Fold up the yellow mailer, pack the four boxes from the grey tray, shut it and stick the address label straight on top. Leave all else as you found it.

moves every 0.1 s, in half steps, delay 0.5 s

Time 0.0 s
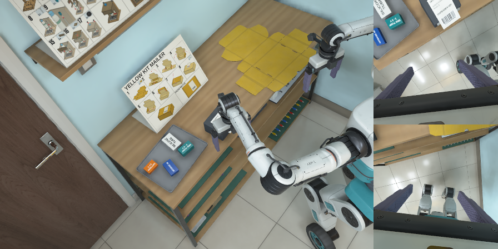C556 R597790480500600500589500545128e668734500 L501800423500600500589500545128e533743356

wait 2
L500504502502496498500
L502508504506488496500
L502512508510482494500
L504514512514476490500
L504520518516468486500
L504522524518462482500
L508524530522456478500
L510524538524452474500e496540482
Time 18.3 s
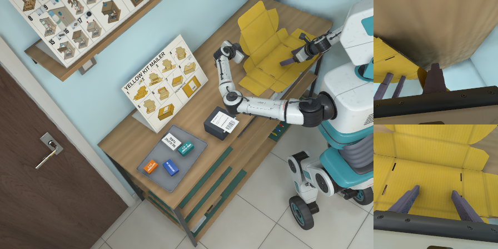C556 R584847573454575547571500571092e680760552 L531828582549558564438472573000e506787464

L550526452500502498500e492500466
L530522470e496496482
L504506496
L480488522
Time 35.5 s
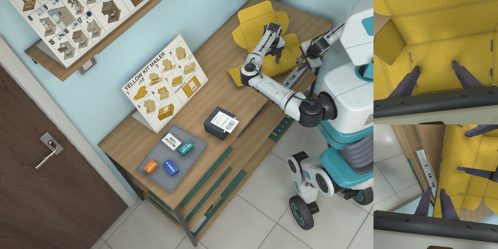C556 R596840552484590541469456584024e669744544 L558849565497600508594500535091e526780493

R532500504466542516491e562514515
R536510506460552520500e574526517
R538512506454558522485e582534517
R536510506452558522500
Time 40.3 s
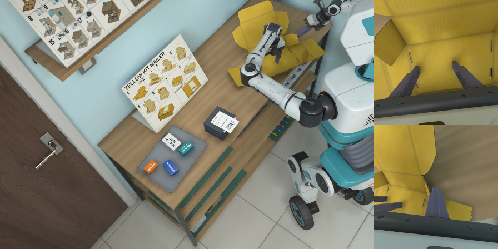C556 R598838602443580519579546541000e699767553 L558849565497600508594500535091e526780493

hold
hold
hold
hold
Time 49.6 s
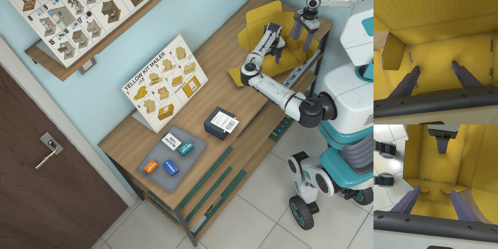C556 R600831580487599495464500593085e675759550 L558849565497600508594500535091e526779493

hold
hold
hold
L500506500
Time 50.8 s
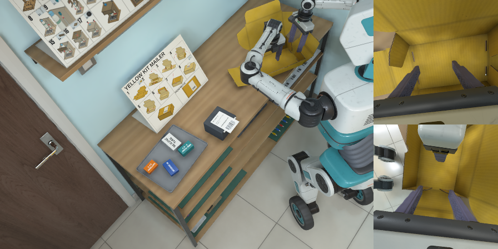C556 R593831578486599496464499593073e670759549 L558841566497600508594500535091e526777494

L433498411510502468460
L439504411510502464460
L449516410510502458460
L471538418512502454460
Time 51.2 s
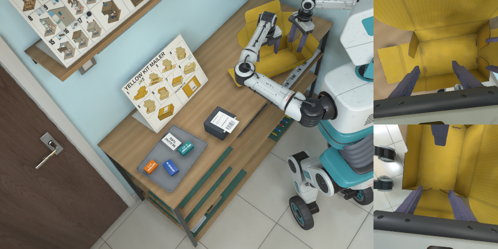C556 R593831578486599496464499593073e670759549 L553826559506599511593490535091e519770487

L493558430512502454460
L502576460508502468476
L502580488502502484500
L506560514
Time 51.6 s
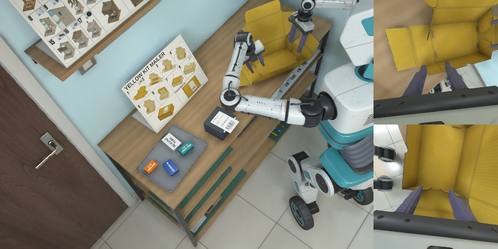C556 R593831578486599496464499593073e670759549 L539825539531593519588464531051e503776458

L508528532e502508532
L502496554e504502550
L499476570e507498564
L513474576
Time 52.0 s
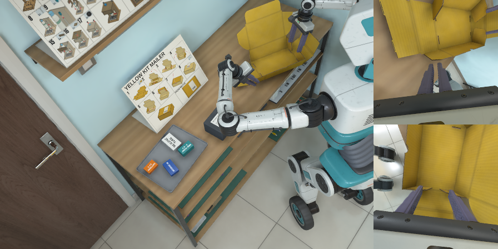C556 R593831578486599496464499593073e670759549 L538838526555579526575439526011e499782435

L531478574
L551488560
L566498541502498500500
L560504519
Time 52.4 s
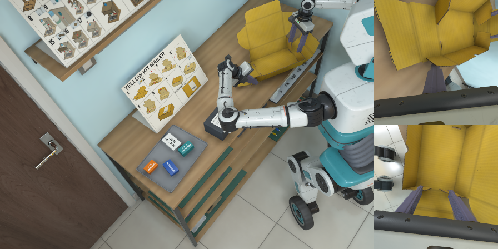C556 R593831578486599496464499593073e670759549 L538842535556579525574438526000e500785441

L544506506
L506504502
L474498500
L442488493
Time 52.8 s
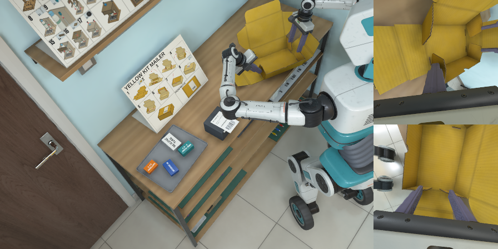C556 R593831578486599496464499593073e670759549 L547838548556579525574439527000e503785456

L424480483498500502500
L412480479494500512500e494476490
L404488481488500526500e498468504
L394510487480500542500e504466522
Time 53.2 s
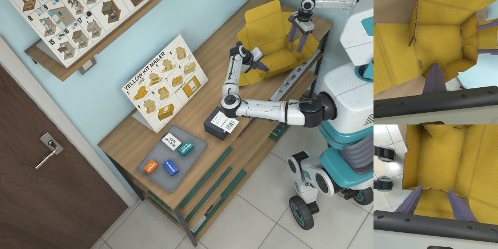C556 R593831578486599496464499593073e670759549 L552838550556579526574439526000e503786459

L388532491474500552500
L386536493474500556500
L394534495476500554500
L420526497480500542500
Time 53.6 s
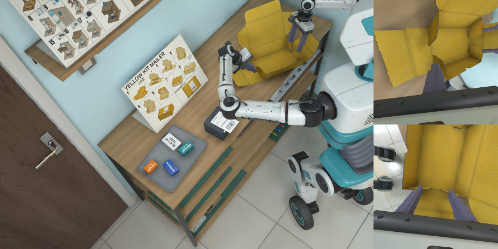C556 R593831578486599496464499593073e670759549 L535834546551583524578444528000e502784455

L450516498488500528500
L476510500494500514500
L492506502
L498502504
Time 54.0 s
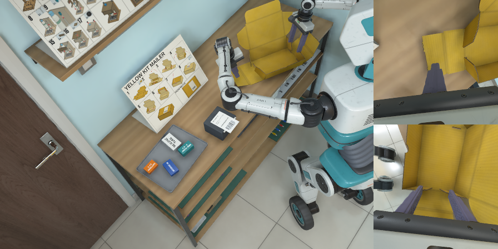C556 R593831578486599496464499593073e670759549 L512839543517598508592481534000e504778462

hold
hold
hold
L500504502
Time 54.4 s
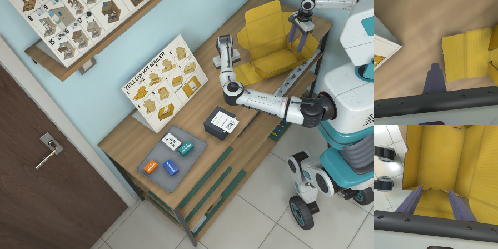C556 R593831578486599496464499593073e670759549 L502842542501600500594500535000e506777467

L500506502
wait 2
L500502502
hold
L502512504
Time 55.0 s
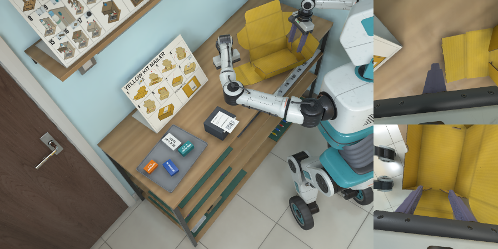C556 R593831578486599496464499593073e670759549 L502842542500600500594500535000e506776468

L504528504
L510538506
L520534510
L522512512502500494500
L516482510508500482500e494492488
L518456510512500468500
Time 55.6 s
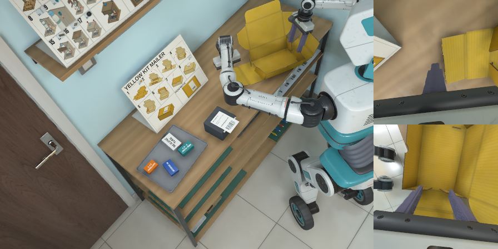C556 R593831578486599496464499593073e670759549 L503844543500600500594500535000e506777468

L530438514516500456500
L548430520518500450500
L564430525518500452500
L572444527516500458519
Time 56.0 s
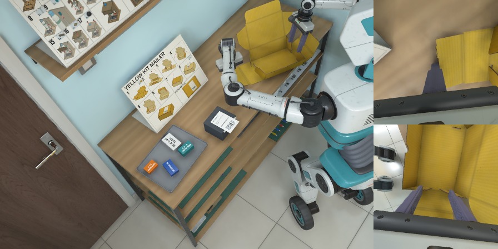C556 R593831578486599496464499593073e670759549 L507848544504600501593496535000e507780469

L566464527512500464500
R504524502500502498491 L554484522510500468540
R502524500 L542502518512500470540
R502528500498502498479 L538514516512500468540e500528494
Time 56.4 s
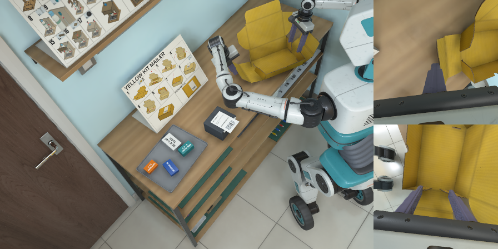C556 R593831578486599496464499593073e670759549 L515834547535593514587462533000e505778465

R502530500 L548522520514500462540
R504524502498500498490 L556520524512500468532
R504528500 L556514524504500488500
R502526500500500498494 L550508522494500512487
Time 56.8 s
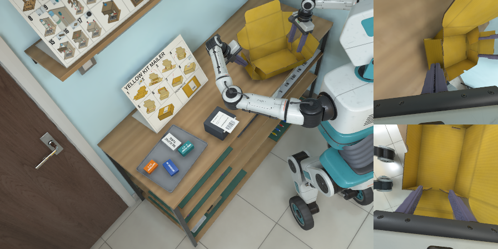C556 R593831578486599496464498593073e670759549 L528827552558578522573438528012e505781465

R504528500 L540508516486500534500
L526512510482500546478
L514518506480500550500e514450540
L508524504480500552472
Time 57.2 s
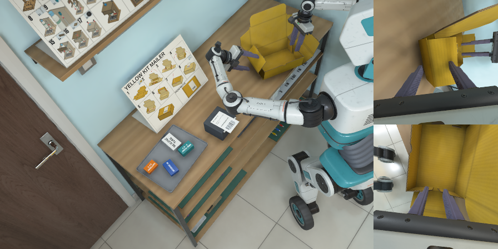C556 R593833578486599495464499593040e670760549 L538830556575560528556420521073e506789464

L500532502480500552500
L498546502480502552489
L494556500480502552500
L496564500482500544496
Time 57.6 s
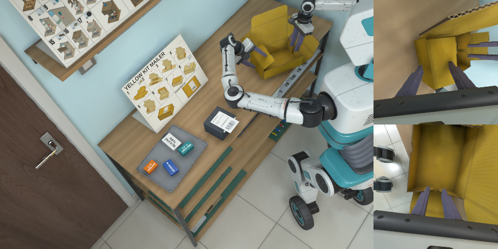C556 R593834578485599496465499594033e670760550 L546831559557580521574440528061e508785469

L494554500488500530500
L494538498494500518490
R504522502 L490518496
L492510498498500500490
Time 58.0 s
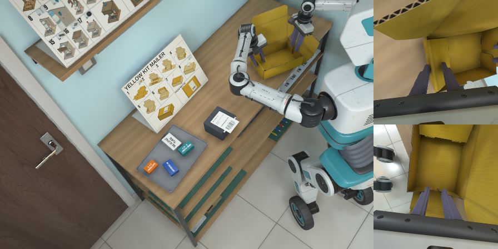C556 R593834578486599496465499594033e670760550 L546837559521598508591478534034e513776480

L490508496498500498490
L490506496498500500490
L492504498496500502492
L496504498496500502494
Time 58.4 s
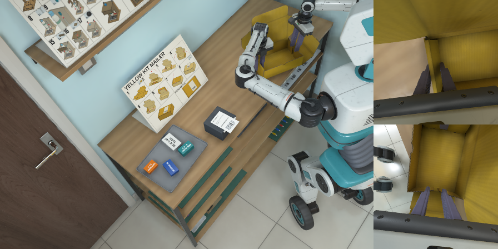C556 R593834578486599496465499594033e670760550 L545845559499600501594500535023e520775488

L498502500498500500495
L500508500
L500520500
L500532500
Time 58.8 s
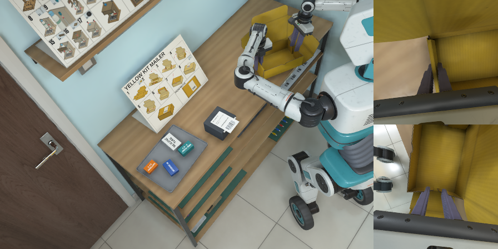C556 R593834578485599496465499594033e670760550 L543845558501600501594499535011e519775487

L500544500e500510500
L500550500
L500550500
L500542498
L500528498
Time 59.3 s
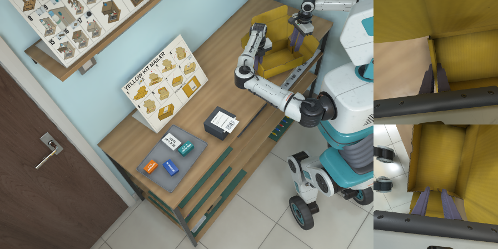C556 R593834578485599496465499594033e670760550 L543845558500600501594500535008e519775487

L500520498
hold
hold
R504504502
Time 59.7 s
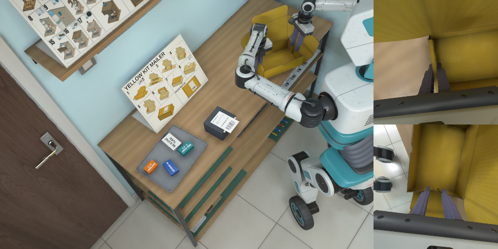C556 R593834578485599496465498594033e670760550 L543845558499600501594500535009e519775487

R506486502498504496500
R510474504498518496500
R516466506498534494500
R528460508496554492500e512462494
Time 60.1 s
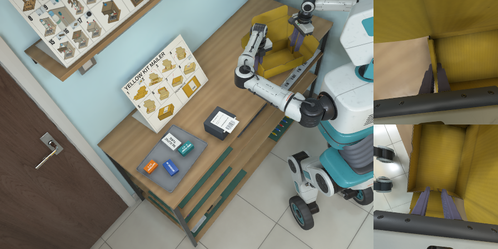C556 R593834578485599496465499594032e670761550 L543845558499600501594500535009e519775487

R534458510496568490494e514460492
R538456512496574490500e518460490
R542462514494578492484e520466492
R548476518496578492500e524472494
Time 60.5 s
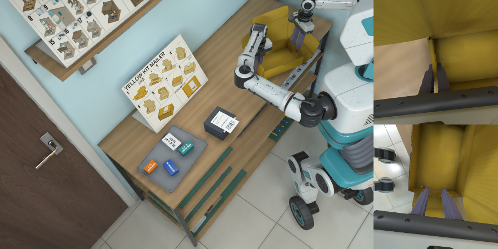C556 R594831578487599496470500595034e670759549 L543845558499600501594500535009e519775487

R552490522498578492466e526480498
R552496526498578494500e528482498
R552500524498576494500
R548500522498568494500
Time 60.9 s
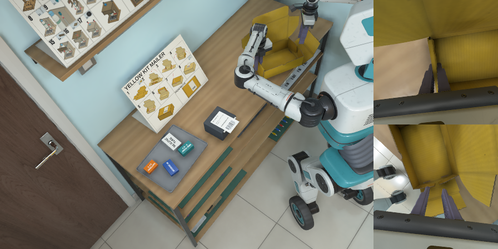C556 R601821580492600498517503599034e674751548 L543845558499600501594500535009e519774487

R540508518498558496500
R530532516492538510500
R520552512488518526500
R504548504486506534500e570536511
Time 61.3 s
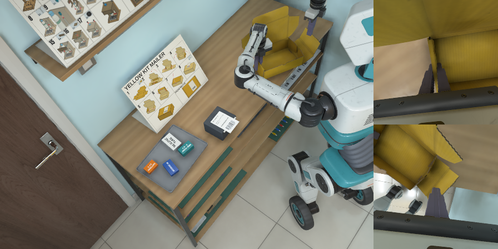C556 R612817584496600500569503572000e680745547 L543845558499600501594500535009e519774487

R482528494486500538500
R460514486482498546500
R450506482478500554530
R454504486480500550500
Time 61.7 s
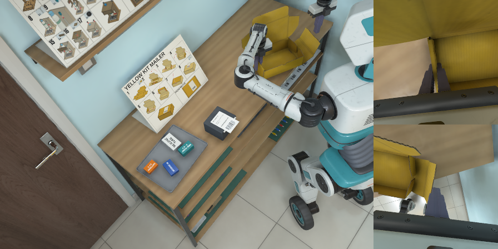C556 R621820588495600499593505538000e687746548 L543845558500600501594500535009e519774487

R460508488486500540540
R462512490488500536540e522550502
R460516488486500536540e514554502
R448518484486500536540e506568504
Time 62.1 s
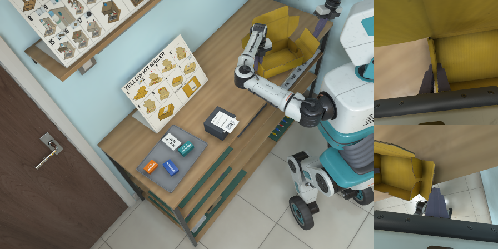C556 R618826587466593488587536533000e700755550 L543845558500600501594500535009e519774487

R438518479488500530524e492576502
R440510479496500506500
R450506482506500482487
R462510486516500458500
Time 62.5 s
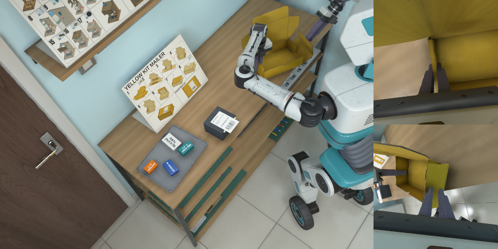C556 R610827583438575477570566527025e708768551 L543845558499600501594500535009e519774487

R476520492521500442477
R486528498523500436500e390416497
R496536502523500434489e376430485
R504554504523500436500e372460477
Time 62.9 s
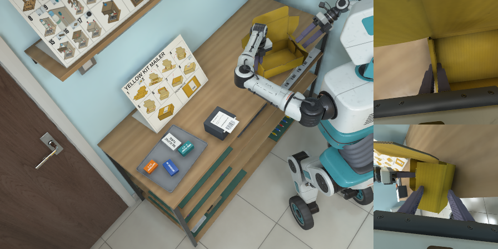C556 R598830579426561472557579521068e706779552 L543845558499600501594500535009e519774487

R502568502521500442495e376490471
R506564504516500456500
R504550504510500472491
R508530504504500486500
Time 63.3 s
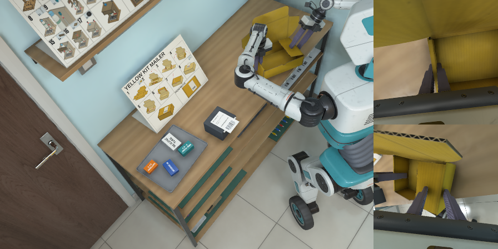C556 R592833577454587483581549531045e688764553 L543845558499600501594500535009e519774487

R508522504500500496490
R512518506500500498490
R514516506500500498490
R512514506500500496490
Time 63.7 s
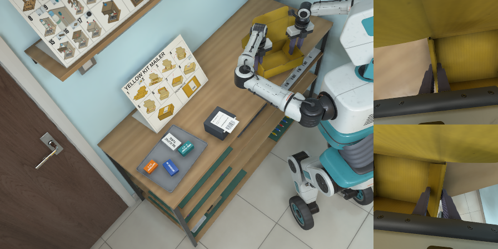C556 R593843577494600498593506535030e663759547 L543845558500600501594500535009e519774487

R510512504500500494490
R508512504500500494491
R508512504500500494491
R508522504500500494492
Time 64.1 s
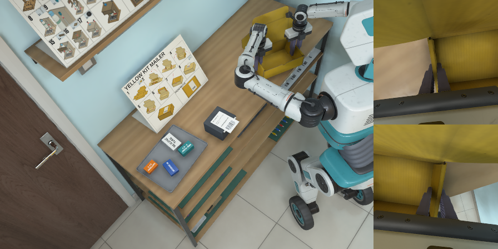C556 R594844578498600500594501535021e661759546 L543845558499600501594500535009e519775487

R506534504500500494493
R506546504500500494493
R506556504500500494493
R506558504
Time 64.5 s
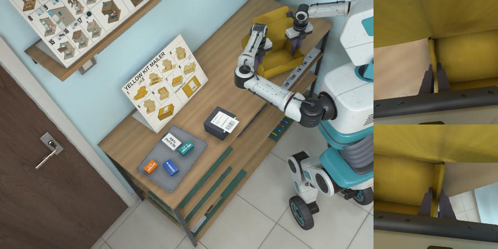C556 R594844578497600500594502535017e662759547 L543845558500600501594500535009e519775487

hold
R502528500496500500495
R502510498496500500495
R502508498496500500495
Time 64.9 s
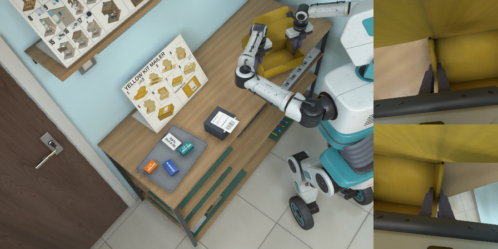C556 R595844578498600500594502535014e662760547 L543845558500600501594500535009e519775487

hold
hold
hold
hold
